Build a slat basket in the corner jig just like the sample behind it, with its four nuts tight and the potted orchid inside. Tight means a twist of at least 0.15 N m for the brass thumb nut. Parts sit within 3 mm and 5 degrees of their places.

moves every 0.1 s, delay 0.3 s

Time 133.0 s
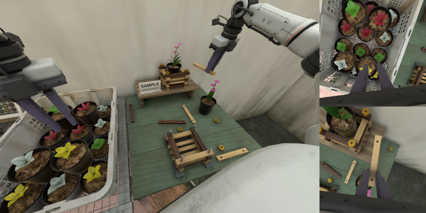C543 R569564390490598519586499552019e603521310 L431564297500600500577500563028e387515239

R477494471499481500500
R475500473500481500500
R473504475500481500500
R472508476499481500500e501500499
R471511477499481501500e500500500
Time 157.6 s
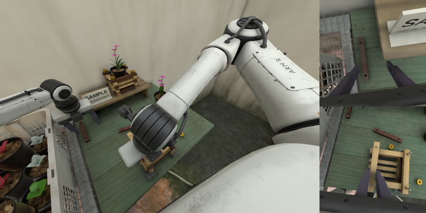C543 R483601293479594526577500563019e550516325 L406617333487598516577500564089e393541251

R501504500500500500509 L500505500501500501460
R500502500 L501502499500500500460
hold
L500500500500500500460
L500500500500500500460
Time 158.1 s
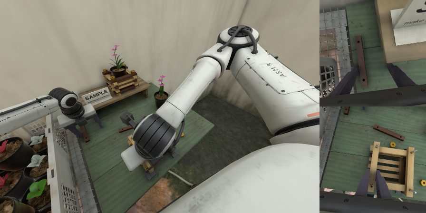C543 R483606293479594526577500563019e549520326 L406624334486598516577500564089e395544252

L500500500500499500460
L500500500500499500460
L500500500500500500466
hold
hold
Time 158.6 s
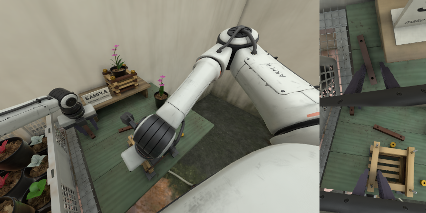C543 R483606293479594526577500563028e548520326 L406624334486598516577500564034e395544252

R500491500e504490499 L500492499
R501482502499499500500 L500482499
R501475509499493499500 L500467500
R502474517498487497500 L501457500
R504479523498484496500 L503451495500503500500
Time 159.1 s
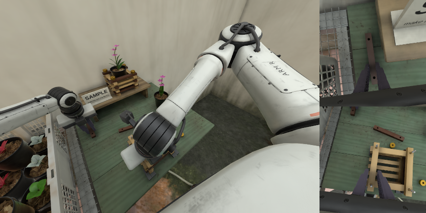C543 R483603293478594526577500564028e549518326 L406622333486598516576500564019e394543252

R504485526498482496500 L507451488499506500500
R503487526497481496500 L511456479499509500500e488477484
R504488527497481496500 L517463471499513500500e485479479
R504490527498482495500 L521472466499516500500e485485478
R504493526499482495500 L524480465499518499500e486490478
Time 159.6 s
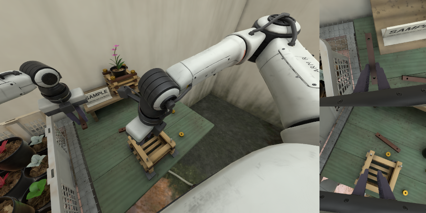C543 R485592304478596516557499582028e565515325 L408598330487598517580500560019e391533249

R504496526499481495500 L526487468499518499500
R505498527499481495500 L530492473499518499500
R505501528500481496500 L533496479499518500500
R505503528500481496500 L534499484499518500500
R505506527500482495500 L536502489499519499500
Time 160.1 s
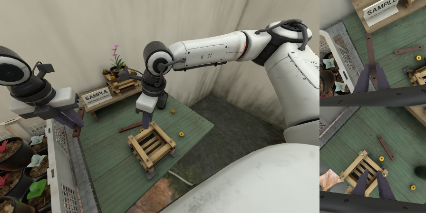C543 R487588319483598505526499597028e573517324 L421585312493598521595500532019e383525237

R505508527501482495500 L538505491499519499500
R505510528501481495500 L539507493500518500500e509499513
R505511528501481495500 L539507493500518500500
R505512527501482495500 L538506493500518499500
R504511526501483495500e489502502 L538506493500518499500
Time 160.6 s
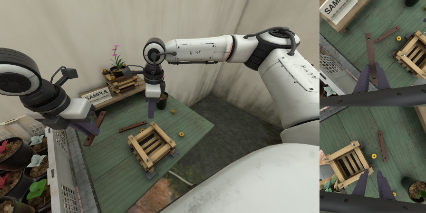C543 R490591334491600500491499600028e571521325 L440586305500598521600500497019e385526239

R503508520501487497500 L538506493500518500500
R502505513501492498500 L538506493500518500500
R502503506501496499500 L538506493500518499500
L538506493500518499500
L538506493500518499500
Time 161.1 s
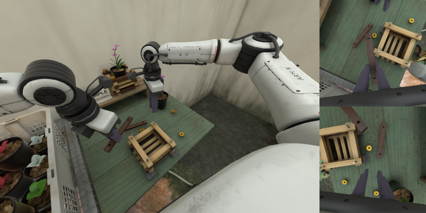C543 R492596347499600499462501592028e565523327 L461589301507598519593501463019e391526248

L538506493500518500500
L537506493500517500500
L534506493500516500500e521501515
L525504495500512499500
L516502497500508499500
